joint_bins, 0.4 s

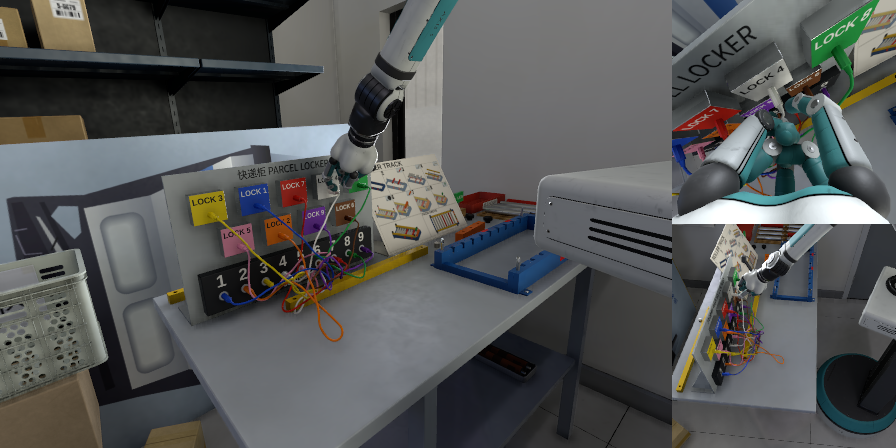R joints -30 30 109 87 -12 92, 667 288 252, 66 14 -73, -64 -40 -66, 25, tips 0 17 122, 15 -5 146, -15 -21 74, 13 -15 97, -16 -5 146. Torso joints 765. Base. Camera -130 504 386, 94 -23 -27, -26 -96 -7

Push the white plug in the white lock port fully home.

128 137 125 94 127 161 52 128 128 128 128 128 128 128 128 128 128 128 128 128 128 128 128 128 128 128
